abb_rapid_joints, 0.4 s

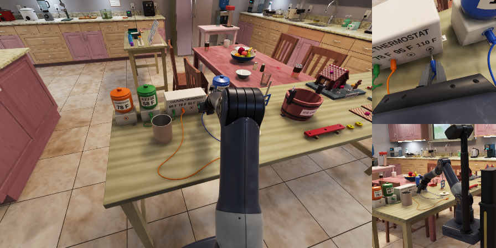R joints 16 49 63 24 30 -35, 743 -154 51, 67 1 -75, 3 -100 1, 13. Torso joints 393. Base. Head -14 40. Camera 24 132 588, 74 -19 -64, -24 -97 0
MoveAbsJ [16.5,49.0,62.6,23.8,30.2,-34.8], vmax, fine, tool0;
g_MoveTo 12.8;
Set_torso [392.6];
Set_base [0.0,0.0,0.0];
Set_head [-14.1,39.8];

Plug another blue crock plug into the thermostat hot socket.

MoveAbsJ [15.8,52.1,56.7,21.3,32.5,-31.6], vmax, fine, tool0;
g_MoveTo 9.3;
Set_base [-0.1,0.0,0.0];
Set_head [-14.3,39.8];
